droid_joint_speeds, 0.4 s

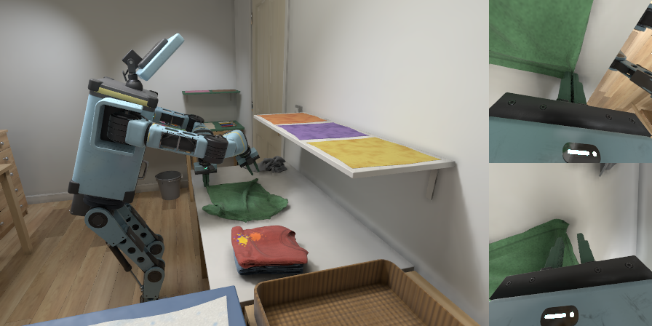R joints 93 14 -88 75 -127 64 -19, 622 -16 76, 44 15 -88, 90 -9 44, 26. L joints 92 12 -100 103 70 -89 2, 366 18 23, 0 14 -99, -100 4 1, 3. Torso joints 459. Base. Camera 182 -1325 598, 27 91 -33, 96 -29 -1

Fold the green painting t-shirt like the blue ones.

[0.03, 0.02, -0.01, 0.05, -0.02, 0.06, 0.01, 0.76, 0.00, 0.00, 0.00, 0.00, 0.00, 0.00, 0.00, 0.96, 0.000, 0.000, 0.000, 0.000]
